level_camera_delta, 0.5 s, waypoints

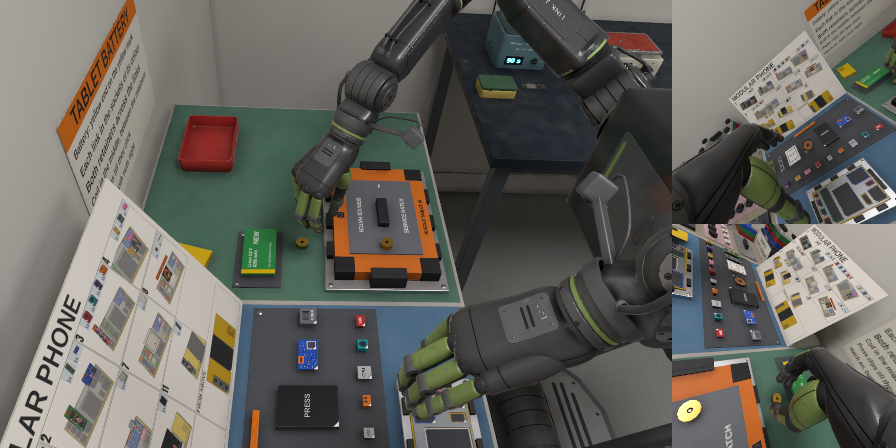R 22 635 616, 0 100 0, -68 0 -73, 27, tips 15 26 124, 24 69 125, 7 68 125, -10 40 66, -21 39 60. L 159 463 245, 0 100 0, 100 0 3, 96, tips 15 12 123, 21 -106 124, 4 -106 125, -13 -107 122, -28 -104 102. Base. Camera 710, 5 73 69, 100 -7 0

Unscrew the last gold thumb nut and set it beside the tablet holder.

R525499497500566500501t500500500i500500499m500501500r500500500l500500500 L500500500500500500500 B500500500
